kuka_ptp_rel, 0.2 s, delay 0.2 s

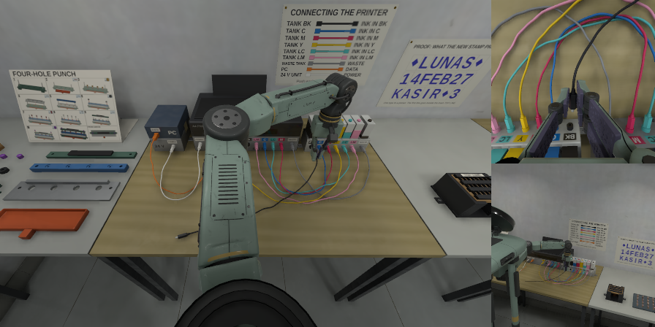R joints -12 99 92 74 -101 -91 -59, 775 -262 80, -2 0 -100, 6 100 0, 11. Torso joints 618. Base. Head 0 45. Camera 237 0 570, 71 0 -71, 0 -100 0

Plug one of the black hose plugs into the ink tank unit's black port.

PTP_REL {A1 1.44, A2 -1.40, A3 0.41, A4 -3.39, A5 1.00, A6 0.57, A7 1.95}
GRIP(0.0)
